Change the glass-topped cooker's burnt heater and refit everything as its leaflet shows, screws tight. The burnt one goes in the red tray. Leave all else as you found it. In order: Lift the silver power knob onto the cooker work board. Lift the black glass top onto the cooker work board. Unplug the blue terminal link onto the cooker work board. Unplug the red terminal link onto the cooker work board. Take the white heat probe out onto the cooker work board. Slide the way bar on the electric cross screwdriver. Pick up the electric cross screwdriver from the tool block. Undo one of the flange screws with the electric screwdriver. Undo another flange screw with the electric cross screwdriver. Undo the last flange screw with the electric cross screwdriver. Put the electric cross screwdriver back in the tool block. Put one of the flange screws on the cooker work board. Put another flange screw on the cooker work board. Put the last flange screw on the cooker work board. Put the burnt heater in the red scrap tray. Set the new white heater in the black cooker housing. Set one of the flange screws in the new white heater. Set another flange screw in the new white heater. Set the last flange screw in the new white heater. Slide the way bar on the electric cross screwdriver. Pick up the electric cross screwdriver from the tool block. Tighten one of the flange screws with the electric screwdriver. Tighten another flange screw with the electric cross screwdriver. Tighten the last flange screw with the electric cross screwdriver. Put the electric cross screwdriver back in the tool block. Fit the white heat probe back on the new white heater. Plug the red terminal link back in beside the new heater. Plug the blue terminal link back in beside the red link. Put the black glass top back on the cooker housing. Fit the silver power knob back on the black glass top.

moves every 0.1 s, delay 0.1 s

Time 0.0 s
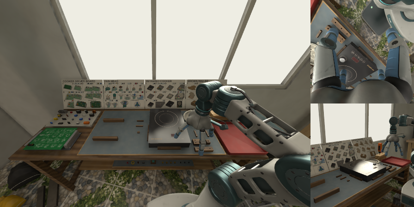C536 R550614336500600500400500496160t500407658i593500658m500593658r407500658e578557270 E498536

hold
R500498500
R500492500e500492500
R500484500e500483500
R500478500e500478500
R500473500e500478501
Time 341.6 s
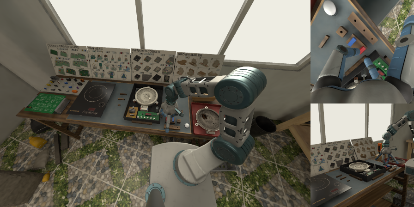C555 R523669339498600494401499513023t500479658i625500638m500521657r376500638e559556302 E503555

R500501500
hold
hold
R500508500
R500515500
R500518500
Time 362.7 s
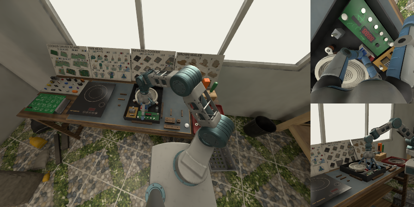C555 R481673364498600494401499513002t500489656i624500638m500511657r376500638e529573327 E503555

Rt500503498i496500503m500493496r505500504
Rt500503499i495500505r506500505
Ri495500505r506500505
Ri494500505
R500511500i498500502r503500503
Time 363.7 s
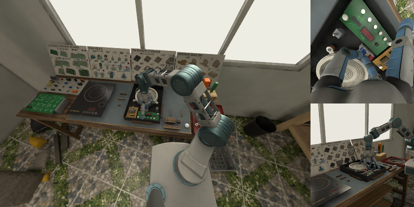C555 R481670363499600494401500513003t500489655i619500643m500511656r382500643e530571326 E503555

R501479500t500492501i504500497m500508501r496500497
R500487500t500494501i504500496m500506501r496500497
R499494500t500497501m500504501r497500497
Ri502500498r498500498
R500500500
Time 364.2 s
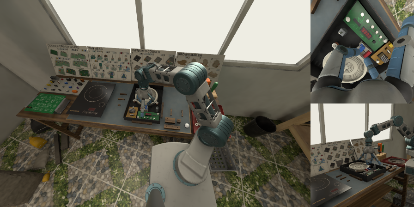C555 R481662363499600494401499513021t500480657i623500639m500520657r377500639e532568324 E503555

Ri501500499
R499500501t500498500m500502500
R489498504501500503500
R477496508502501505500
R465494512502501508500e490509508
R456493515502500511500e488512511
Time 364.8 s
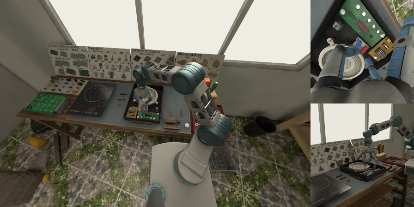C555 R474661366494600495401495513026t500477657i624500639m500522657r376500638e530568326 E503555

R451492517503500512500
R449492518503500513500
R448492518503500513500
R450492518503500513500
R449491518503500513500
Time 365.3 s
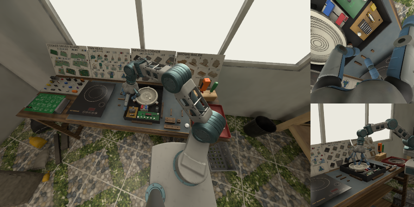C555 R448656375473596500404473513026t500477657i624500639m500523657r376500638e521574332 E503555

R448492518503501513500
R448494518503501514500
R449497517503500514500e478521513
R451507516503500516500
R454520513504500518500
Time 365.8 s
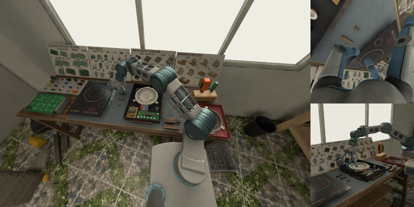C555 R420653384451587504413451511026t500477657i624500638m500523657r376500638e509583340 E503555

R462532510503501519500
R471538507503501518500
R480535504502501514500
R487526502502500510500
R494514501502500506500
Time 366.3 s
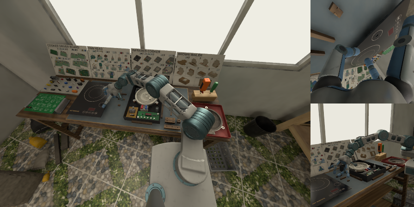C555 R403669388430571508430429510026t500477657i624500638m500523657r376500638e503598344 E503555

hold
hold
hold
hold
R499509500500500501500
R497517500500500502500
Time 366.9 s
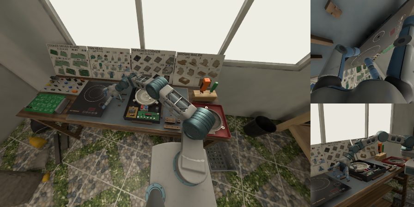C555 R402671388427568509433427508026t500477657i624500638m500523657r376500638e503601344 E503555

R492518501
R488512501500500502500
R484506501500500505500
R482502502501500509500e496518501
R481501502502500511500
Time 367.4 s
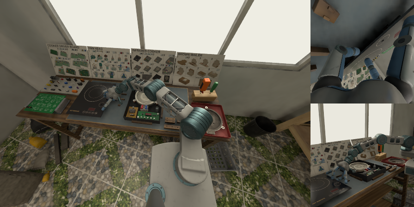C555 R397678389424564508436424508026t500477657i624500638m500523657r376500638e499608346 E503555

R481500502501500510500
R481500502501500508500
R483500502501501507500
R489499502501501505500
R493497501
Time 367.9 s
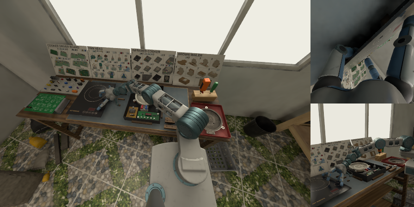C555 R386678390415551510449414507026t500477657i624500638m500523657r376500638e495617347 E503555

R497495500500500502500
R499492500500500503500
R502489500501500506500
R502486500501500509500
R503485500502500511500t500506498
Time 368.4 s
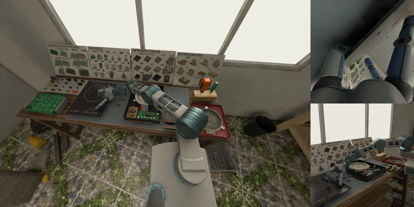C555 R385675390412546510454411507031t500472659i624500638m500523657r376500638e495617346 E503555

R503485500502500513500t500508498
R503486500502500513500t500509497
R502487500501500513500t500510497
R501487500501500513500t500510496
R501487500502500512500t500510496
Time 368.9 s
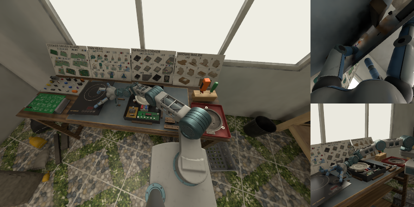C555 R385668390404526512475403504031t500473659i624500638m500523657r376500638e500621347 E503555

R500486500501500508500t500510496
R498484500501500504500t500510496r499500499
R496480500500500503500t500512495
R495479501t500514494
R493478501t500517494r498500498e497493499
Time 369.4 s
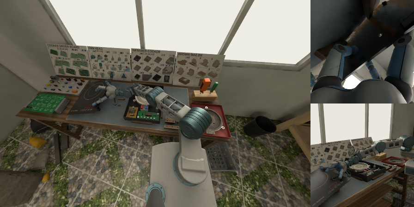C555 R384661390402515512486401502034t500470660i624500639m500523657r377500639e500623347 E503555

R493479500500500502500t500520493e498495498
R496485499t500523491
Rt500527490
Rt500529488
Rt500532487r497500497
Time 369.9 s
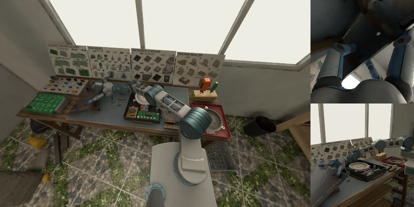C555 R382655390402516511484401503039t500465661i623500639m500523657r377500639e499619347 E503555

Rt500533486
Rt500535484r497500497
Rt500536483i501500498r497500496
R501494499t500537482i501500498r496500496
R503484499t500537481i501500498r497500496
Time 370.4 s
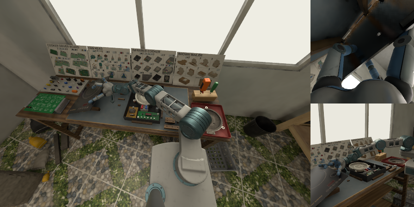C555 R382655390402516511484401503036t500467660i623500639m500523657r376500639e499619347 E503555

R507472499i503500497r498500497
R514464498t500536481i505500495r497500497
R522463498r498500498
R533469497t500534481
R543475497i504500496r498500498
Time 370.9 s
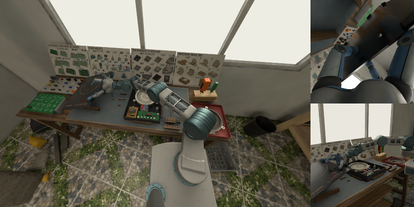C555 R387643390402516512484401503031t500472659i624500638m500523657r376500637e505609345 E503555

R549482496t500533481i505500495r498500498e542487492
R551486495r499500500
R551489495
R551489495r499500499
R551491495i504500496
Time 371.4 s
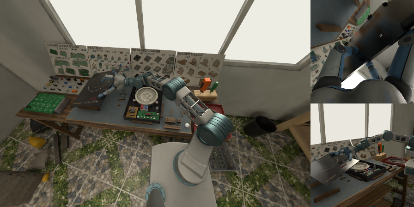C555 R412635388402516512484401503031t500473658i624500637m500523657r374500636e526599341 E503555

R551492495r501500501
R550494495500499503500i504500497r503500503
R548495494e534497492
R547496493i502500499r504500504e532499491
R547497493i498500502e531500492
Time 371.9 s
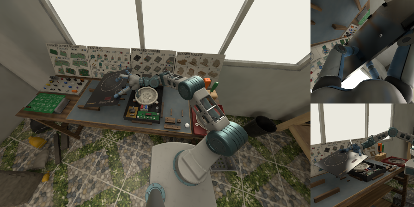C555 R438632386402517512483401503031t500473658i627500635m500523657r373500635e545593335 E503555

R547499494500499503500i497500503r504500504e530501493
R547499494i496500504
R547499493500499503500i496500504
R546499492500499503500i495500504r506500505
R546500493i495500505r506500506
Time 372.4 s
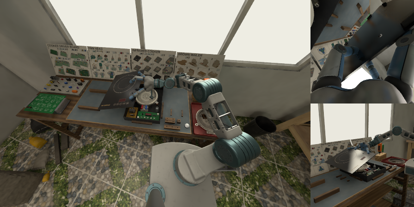C555 R463633383402518512482402503030t500473658i627500635m500523657r373500635e560590330 E503555

R547499493500499503500i495500505r506500505
R547499494i496500504r505500504
R546499493
R538499494500499503500i494500505r506500505
R529499495r503500503
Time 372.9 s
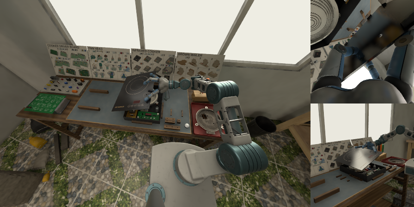C555 R487634380403519512481402503030t500473658i626500637m500523657r377500639e575589325 E503555

R515499496e511509498
Ri496500504
R500498499500500504500i495500504r505500504
Ri496500503r504500504
Ri497500503r505500504
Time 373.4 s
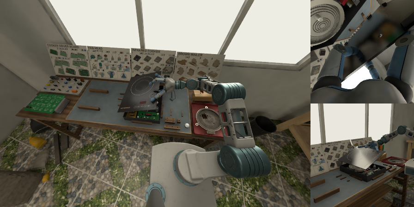C555 R494634379403520512480402503031t500473658i623500639m500523657r376500638e579589323 E503555

hold
Rr504500504
Ri497500503
R502500498i497500502
R506506498501500504500i496500504
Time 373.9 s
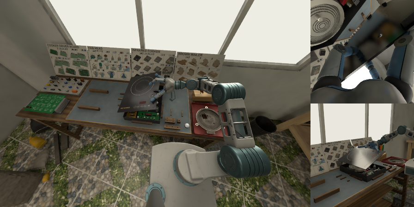C555 R494634379403520512480402503030t500473658i625500637m500523657r375500637e579589323 E503555

R509512498502499503500r503500503
R511514499502499503500r504500504
R510514499502500503500
R509513498502500504500
R508510498502500504500
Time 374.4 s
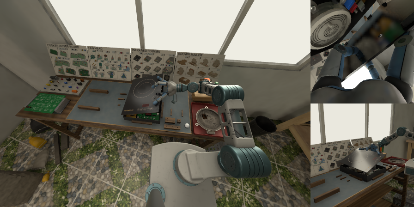C555 R499643379403520512480402500031t500473659i625500638m500523657r376500638e582594325 E503555

Ri497500503
R502499499
Rr504500503
hold
hold
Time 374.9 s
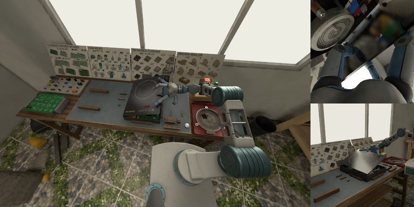C555 R500645378403520512480402500031t500473659i625500638m500523657r376500638e583596325 E503555

Rr503500503
Ri497500502
R499499499i497500502
R499501500i497500502r503500502
R499503499r503500502
R499504499r503500502
R498502497i498500501
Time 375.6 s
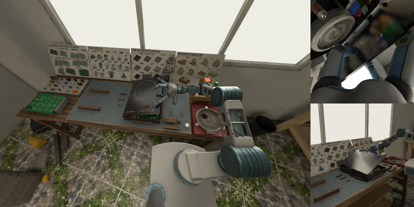C555 R500646379403520512480402500030t500473658i622500639m500523657r376500638e582597326 E503555

R498500497i497500502r502500501
R498499497i498500501r502500501
R499499497500499504500i500500501r502500501
R499499499499499504500i501500499
R499500500i501500500r499500500
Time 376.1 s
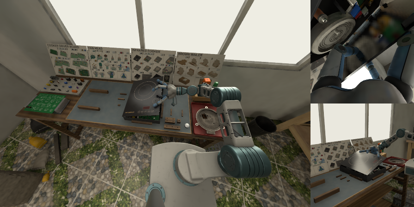C555 R499648378403520512480402500030t500474658i620500641m500523657r381500641e582598326 E503555

R500501501499500504500i500500501r498500499
R499502501498500503500
R498500502498501498500i501500499
R496496501498501492500r499500500
R496494500498501488500i501500499
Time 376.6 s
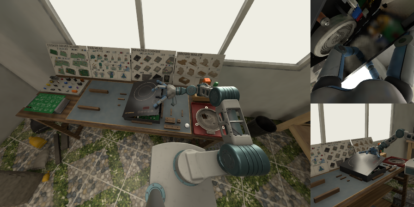C555 R498650379403523511478403503029t500474658i625500638m500523657r379500640e581597327 E503555

R496494500498500486500i499500500r499500499
R496495500498500486500r499500499e490480488
R496495500498500486500t500525484i499500501r499500499
R496496500498500485500t500523486i501500500
R496497500497500484500t500521487
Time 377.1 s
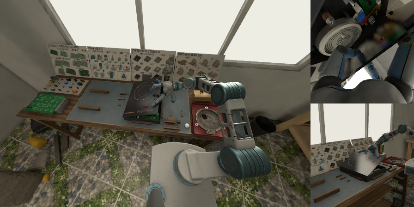C555 R496649379413548511452412506021t500483655i625500637m500523657r375500637e576586321 E503555

R496496500498501484500t500519488i498500502r501500501
R496496500498501485500t500517490i498500502
R496495500498500489500t500515491i498500502
R497495501499500494500t500513492r502500502
R498494501499500497500t500512493r503500502
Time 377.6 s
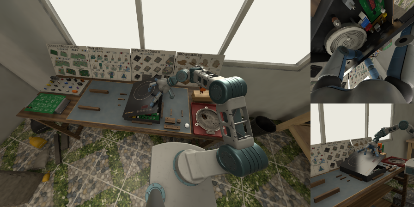C555 R494649379429570509431428509018t500486654i626500636m500523657r374500636e569577318 E503555

R498494501499500498500t500510494
R502494501499500498500t500509495i498500502
R508494500t500507496
R513493499t500506497i498500502r499500500
R515492498t500505497r499500499
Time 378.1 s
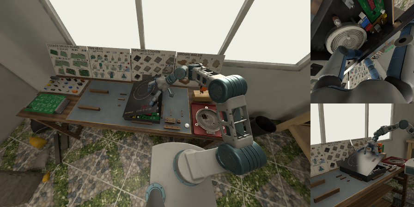C555 R495647379432573508428431509019t500484655i625500638m500523657r376500638e569575318 E503555

R513491498t500504498i497500502r500500501
R512492498t500503498i499500500r503500503
R512493498t500502498i501500499r502500502
R513493498t500502499r501500500
R512493498t500503499r499500499
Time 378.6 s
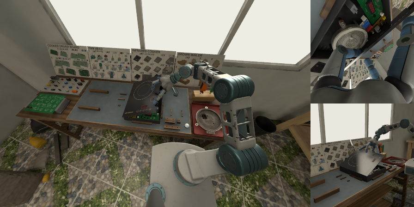C555 R501644379432573508428431510023t500481656i623500639m500523657r377500639e572573316 E503555

R511493498t500503499
R508495498
Rt500504498
R501498500
hold
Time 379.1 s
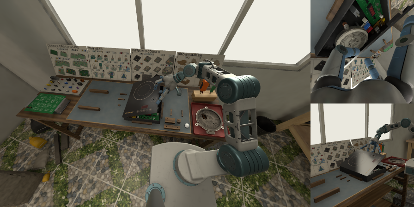C555 R505642378432573508428431510026t500477658i624500638m500523657r376500638e575572315 E503555

hold
R505507499501500503500
R510516499501500506500
R513522498501500508500
R512524498501500509500e512520503
R511526498501501508500
